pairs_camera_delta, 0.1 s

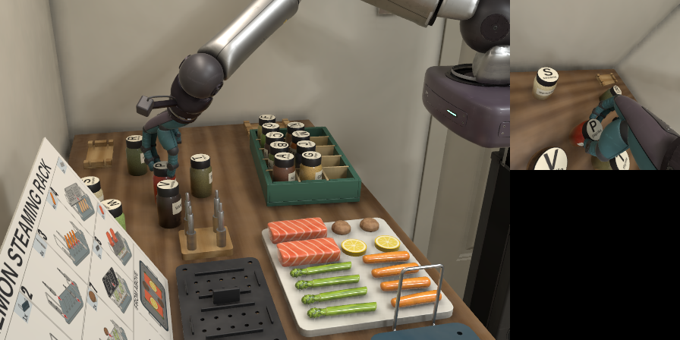R -184 -6 1103, -1 90 43, -70 -31 64, 35, tips 15 21 124, 24 70 125, 6 71 125, -10 40 63, -21 39 57. Base. Camera 1408, 1 -90 -43

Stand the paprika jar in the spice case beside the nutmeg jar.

position x=+1 y=-42 z=-18 grip=-15 thumb thumb_x=+1 thumb_y=+10 thumb_z=-2 index index_x=-1 index_y=-5 index_z=-1 middle middle_x=+0 middle_y=-5 middle_z=-1 ring ring_x=+0 ring_y=+0 ring_z=-3 little little_x=+1 little_y=+0 little_z=-2
